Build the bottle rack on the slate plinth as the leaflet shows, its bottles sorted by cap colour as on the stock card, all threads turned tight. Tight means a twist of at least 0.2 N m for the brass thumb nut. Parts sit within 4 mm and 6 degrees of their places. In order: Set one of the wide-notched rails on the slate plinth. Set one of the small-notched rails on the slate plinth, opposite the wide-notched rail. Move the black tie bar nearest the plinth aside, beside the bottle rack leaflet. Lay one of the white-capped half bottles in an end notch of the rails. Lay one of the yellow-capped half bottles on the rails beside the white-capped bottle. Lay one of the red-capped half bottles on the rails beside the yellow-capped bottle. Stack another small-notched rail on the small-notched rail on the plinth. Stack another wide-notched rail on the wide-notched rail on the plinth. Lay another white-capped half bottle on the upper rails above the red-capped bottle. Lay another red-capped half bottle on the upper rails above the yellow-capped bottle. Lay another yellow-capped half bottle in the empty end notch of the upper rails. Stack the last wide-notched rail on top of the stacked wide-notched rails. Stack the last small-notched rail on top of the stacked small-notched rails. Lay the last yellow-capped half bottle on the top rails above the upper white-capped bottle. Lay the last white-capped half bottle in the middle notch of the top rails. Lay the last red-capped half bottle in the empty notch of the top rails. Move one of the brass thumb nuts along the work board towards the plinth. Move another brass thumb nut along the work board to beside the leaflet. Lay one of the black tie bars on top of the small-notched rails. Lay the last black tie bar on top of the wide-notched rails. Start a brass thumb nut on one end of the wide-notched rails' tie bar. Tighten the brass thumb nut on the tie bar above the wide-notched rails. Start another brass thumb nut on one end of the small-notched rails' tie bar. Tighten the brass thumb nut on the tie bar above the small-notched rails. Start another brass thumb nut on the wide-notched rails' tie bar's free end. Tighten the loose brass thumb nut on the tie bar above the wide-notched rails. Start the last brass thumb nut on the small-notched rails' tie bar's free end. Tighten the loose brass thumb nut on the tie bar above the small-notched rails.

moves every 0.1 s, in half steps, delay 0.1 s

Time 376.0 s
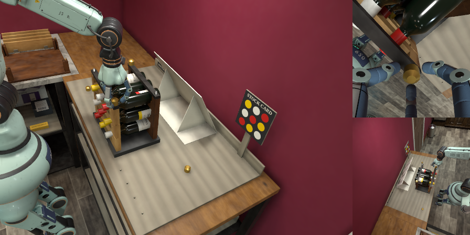C540 R459643434500600500587500452040t500472646i524514646m476514646e378550423

R500500500500392500500
R500500500500392500500
R500500500502390500500
R500500500502390500500
R500500500500390498500
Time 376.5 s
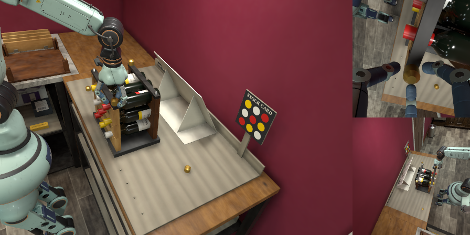C540 R459643434499600500582500557040t500472646i524514646m476514646e379550423

R500500500500390498500
R500498500500390500500
R500500500500392500500
R500500500500390500500
R500500500500388500500
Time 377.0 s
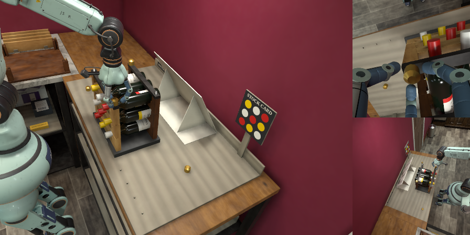C540 R459643434500600500504500600040t500472646i524514646m476514646e378550423

R500500500500392500500
R500500500502392498500
R500500500502392498500
R500500500500390500500
R500500500500394500500
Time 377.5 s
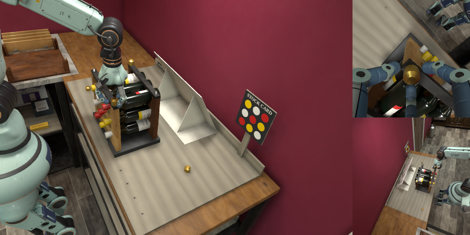C540 R459643434500600500417500556040t500472646i524514646m476514646e378550423

R500502500500420500500
R500504500500450498500
R500502500500476498500
R500500500500492500500
hold
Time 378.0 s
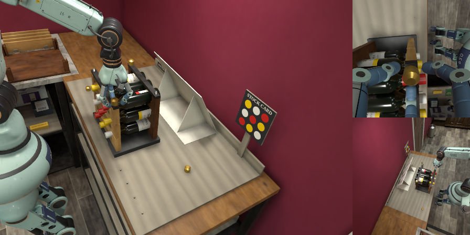C540 R459644434500600500400500506040t500472646i524514646m476514646e378550423

hold
R500498500500502500500t500511500i491494500m509495500
R500496502500504500500t500507498i491494497m509495497
R500496502500504500500t500503500i498498500m502499500
R500498500500504500500t500503501i497498501
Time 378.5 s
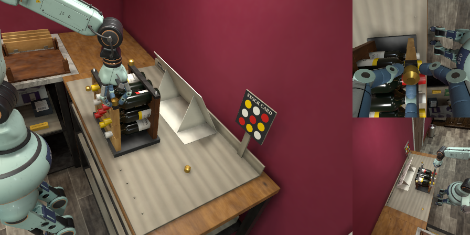C540 R459643434500600500400500507025t500479646i518510645m482510645e378550423

R500500500500508500500t500512495i486492493m514492493
R500500500500520500500t500524487i471484480m529483481
R500500500500554500500t500524486i471483478m529483480
R500498500500590500500t500519489i475486483m524486485
R500498500500606500500t500520489i474486482
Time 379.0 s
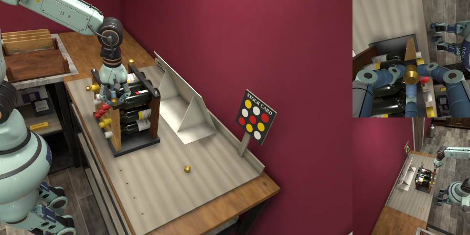C540 R459643434500600500407500536020t500482645i516508645m484509644e378550423

R500498500500612500500t500522487i470485479m527484482
R500498500500612502500t500525485i467483475m530482478
R500498500500610502500t500527483i465482472m532480475
R500498500498612502500i466482472m531481475
R500498500498610500500
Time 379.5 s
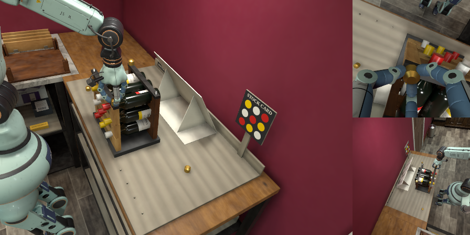C540 R459643434499600500482500598020t500483645i516508645m485510644e379550423

R500498500500612500500
R500498500500612500500t500526484i466483473m530481476
R500498500500612502500
R500498500500612500500
R500498500500612500500
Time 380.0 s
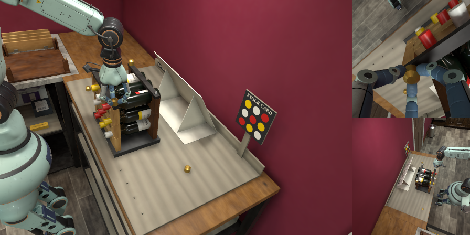C540 R459643434499600500576500565020t500482645i517508645m485510644e378550423

R500498500500606500500
R500498500500586502500m529480476
R500498500500564502500
R500498500500552500500
R500498500500550500500i465485473m527479477
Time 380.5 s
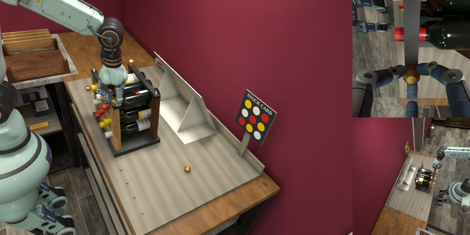C540 R459643434499600500600501492020t500482645i518507645m487510644e378550423

R500498502500550500500
R502498502500546500500
R502496500500536500500t501526484i463487473m525476478
R502496500500524500500t501525484i463490474
R502498500500518500500t501526484m523474478
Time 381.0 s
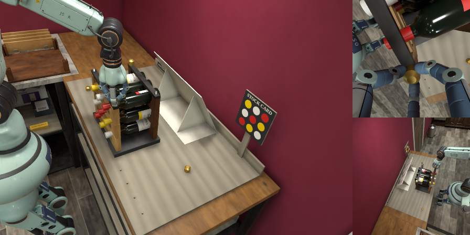C540 R459643434499600501588501453020t500482645i518504645m489513644e378550423

R502498500500516500500
R502496500500516500500t501526484i462492474m522473478
R502496500498518500500t501526484m522472478
R502498500498518498500t501526484
R502498500500516498500t501526484i461493473m521471477
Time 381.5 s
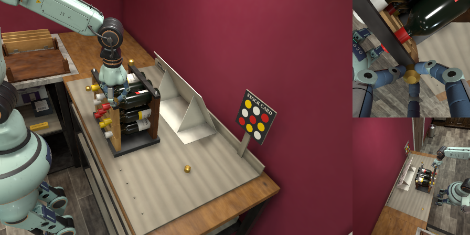C540 R459643434499600500581500441019t500482645i518504645m488512644e378550423

R500496500500516500500t502526484i462492474
R500498500500518500500t502525484
R500498498500518500500t502525484i463492474
R500496498500518500500t502525485i464492475m524472476
R500498498500530500500t502526484i463492474m525471475
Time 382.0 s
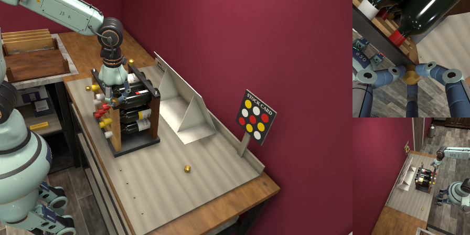C540 R459643434500600500570500428019t500482645i516506645m485511645e378550423

R500498498500540500500t502527483m525471474
R498496498500536500500t502527483
R498496500500524500500t502526483
R498498500500520500500t502526484m525471474
R498498498500518500500t502526484i463493474
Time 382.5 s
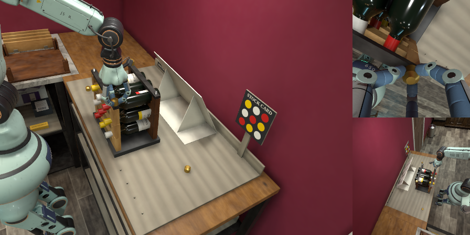C540 R459643434500600500550500413019t500482645i516506645m485510645e378550423

R498500500500492500500t502526484m524470474
Rt502526484
Rt502526484
R498500500500502500500t502526484
Rt502526484m526471473
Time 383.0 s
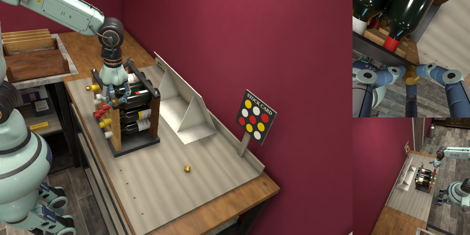C540 R460644434500600500552500414019t500482645i515507645m484510645e379550423

R498498498t501514493i480493489m516484488
R498496498t500499500i499500500m501500500
Rt500498500i501501500m498501500
R498496500t500497500i502503500m496501500
R498494500t500490500i509507500m490504500
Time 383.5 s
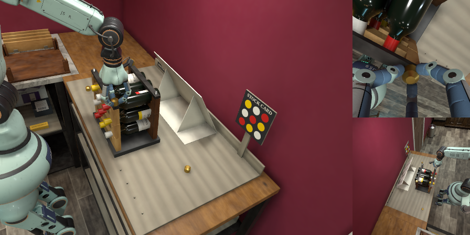C540 R459643434500600500551500414025t500479646i518508646m482511645e378550423

R498492500t500489500i511509500m491505501
R500484500t500492501i509507501
R500468500i504503501
R508456499500498500500
R520452499500494498500
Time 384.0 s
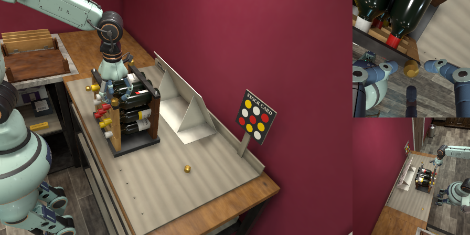C540 R460636434500600500551500414048t500468647i528516646m473516646e377550423

R545476497500484500500
R574518494500470502500
R593550491499458504500m499500501
R591558487501450504500
R582558485503446505500
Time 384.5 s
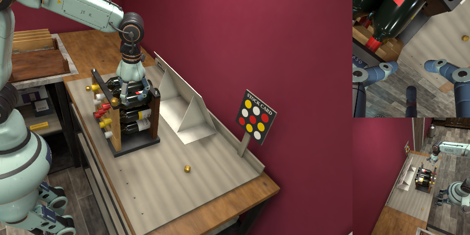C540 R481642432497600500578503438048t500468647i528516647m472516647e396555424

R574558484505444505500
R570558481505444505500
R568556481505444505500
R564556480505444505500
R562558480506444503500
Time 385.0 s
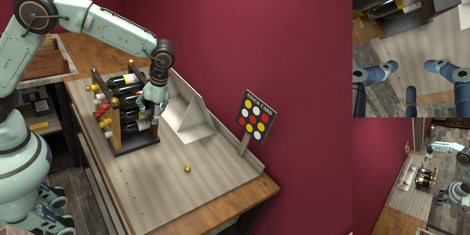C540 R497656427490600501598510480048t500468647i528516647m472516647e420568423

R564560480506444501500
R564560480508444499500
R562562478506444499500
R562562478507444497500
R567566477505444493500
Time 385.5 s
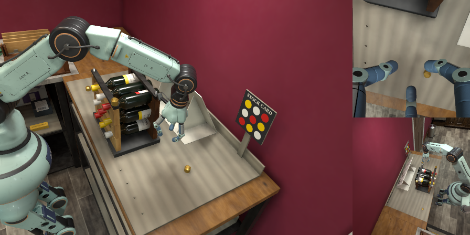C540 R516675421489599502592510538048t500468647i528516647m472516647e438586421

R569572475504444490500
R567576475502450488500
R565578476500456486500
R554572481498468486500
R535562488498484488500
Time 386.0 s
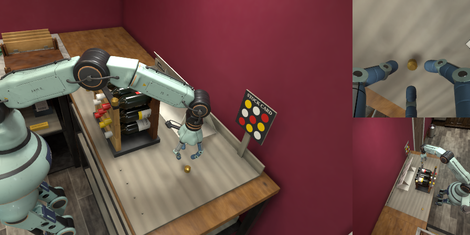C540 R533695415498600500571502570048t500468647i528516647m472516647e450607418

R515540494499494492500
R504518499
hold
hold
hold
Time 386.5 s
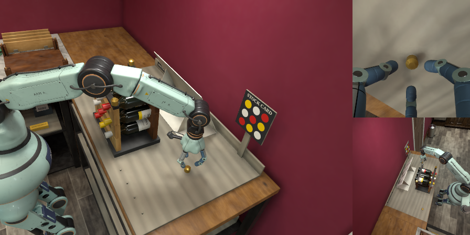C540 R534698415500600500570500571048t500468647i528516647m472516647e451609417

R500514500t500512500i490494500m511494500
R502530500
R502538500500498500500t500512500i489494500m511494500
R502536500t500508497i489494496m511493495
R500532502t500503500i496498500m503498500
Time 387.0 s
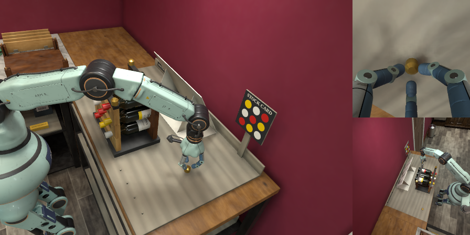C540 R534706415500600500570500572019t500483646i516509646m485509646e452613417

R500528502t500508497i490494495m511494495
R500526500t500511495i487493493m513493493
R500526500t500498501i501502501m498502501
R498526500i501502502m498502502
Rt500500501i499500500m501500500
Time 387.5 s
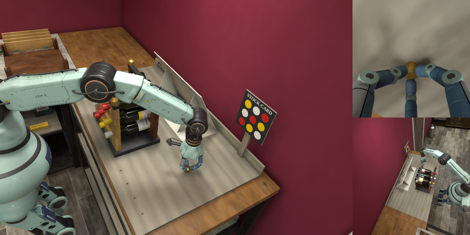C540 R534708415501600500570499572015t500484645i514508645m487508645e453614417

R500526500t500503499i495498498m505497498
hold
hold
hold
Ri495498499
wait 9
R504502501500500500500
hold
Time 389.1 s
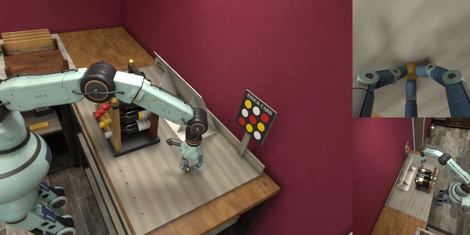C540 R534708415501600500570499572015t500484645i514507645m487507645e452614417

hold
R500506500m504499499
R500500500
hold
Rt500503499m505498498
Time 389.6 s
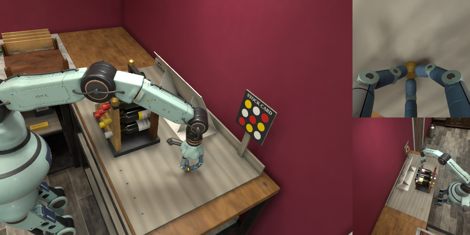C540 R535707415502600500570499572014t500485645i514508645m487507645e452614417

R500502500i495497498
hold
Rt500501500i498499499m502499499
Rt500500499i500501500m501500500
Rt500498500i502501500m498501500
Rt500496500i504502500m496502500
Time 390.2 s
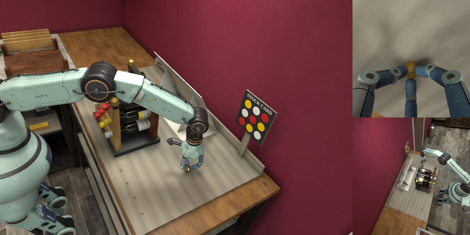C540 R535707415501600500570499572016t500484645i514508645m487507645e452614417

Rt500493500i506503500m493504500
Rt500494501i506504501m494504501
Rt500496501i503502501
Rt500498501
hold
Ri500501500
hold
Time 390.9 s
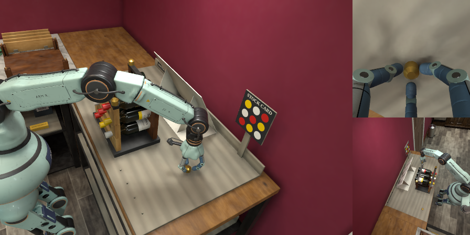C540 R535707415501600500570499572031t500476646i521512646m480511646e452614417

hold
Ri501500500
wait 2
R498508500
R496522499500500502500
R494532499
R496528499
R500500500
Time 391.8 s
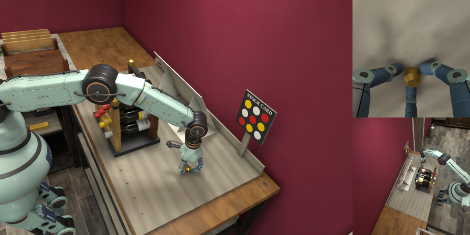C540 R534711415501600500570500572031t500477646i521512646m480512646e453616417

Rt500499501m499501501
hold
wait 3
Rt500501500m501500500
R502500500t500505500i496498500m504498500
R502498500
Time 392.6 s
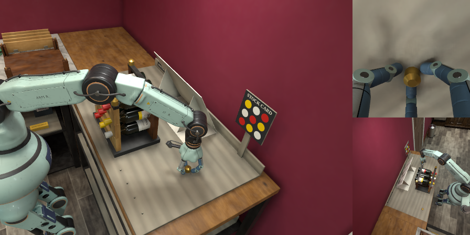C540 R534711415501600500570500572032t500477647i521512646m480512647e453616417

Rt500505500i496498500m504497500
Ri496498500m503498500
Rt500507497i492495496m509495495
Rt500513493i485491491m517490490
Ri485491491
